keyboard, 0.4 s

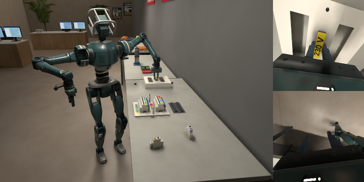R -477 607 1107, -1 100 0, -57 -1 82, 58. L 214 672 1790, 0 100 1, 100 0 6, 24. Base. Camera 752, 0 42 91, 100 0 0

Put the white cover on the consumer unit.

L> r18 x11
